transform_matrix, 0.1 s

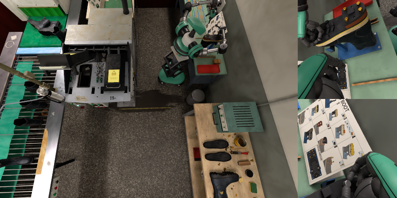R 568 -9 1049, 2 1 -100, 91 42 2, 3, tips 18 34 106, 18 58 108, 6 45 62, -10 43 55, -22 42 51. L 492 241 1125, -1 24 -97, -2 97 24, 71, tips 15 12 123, 15 -104 124, 6 -43 74, -10 -40 66, -21 -39 59. Base. Camera -930 -908 2448, 11 25 -96, 93 -38 1
right matrix: -0.419 0.908 0.018 0.568 0.908 0.419 0.013 -0.009 0.005 0.022 -1.000 1.049; gripper: 0.003; thumb: 0.018 0.034 0.106; index: 0.018 0.058 0.108; middle: 0.006 0.045 0.062; ring: -0.010 0.043 0.055; little: -0.022 0.042 0.051
left matrix: -1.000 -0.016 -0.008 0.492 -0.018 0.971 0.240 0.241 0.004 0.240 -0.971 1.125; gripper: 0.071; thumb: 0.015 0.012 0.123; index: 0.015 -0.104 0.124; middle: 0.006 -0.043 0.074; ring: -0.010 -0.040 0.066; little: -0.021 -0.039 0.059
base: 0.000 0.000 0.000

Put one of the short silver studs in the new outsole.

right matrix: -0.420 0.907 0.018 0.568 0.908 0.420 0.013 -0.009 0.004 0.022 -1.000 1.049; gripper: 0.006; thumb: 0.018 0.032 0.106; index: 0.018 0.060 0.108; middle: 0.006 0.045 0.063; ring: -0.010 0.044 0.055; little: -0.021 0.041 0.051
left matrix: -1.000 -0.016 -0.008 0.492 -0.017 0.971 0.240 0.241 0.004 0.240 -0.971 1.125; index: 0.016 -0.105 0.124; little: -0.021 -0.040 0.059
